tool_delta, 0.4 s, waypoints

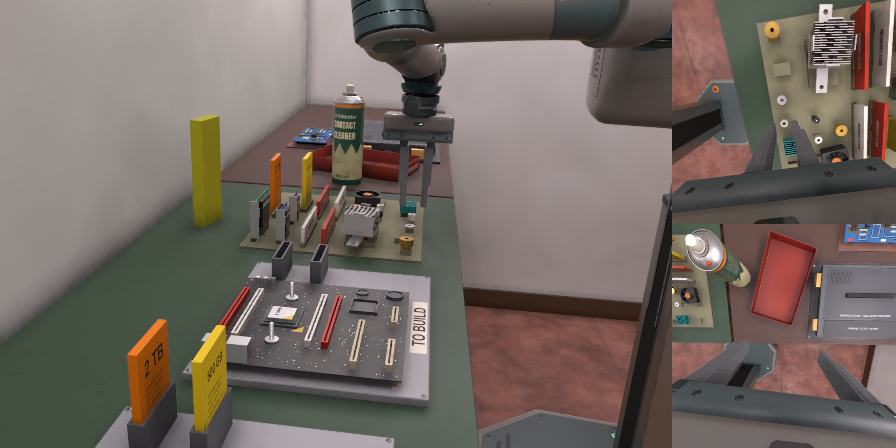R 247 141 1634, 0 100 0, 27 0 96, 128. L 163 359 1200, 0 100 -1, -99 0 14, 28. Base. Camera 411, 1 33 95, 100 -3 0

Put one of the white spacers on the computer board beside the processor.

R500500500 L502501526500500500500 B500500500
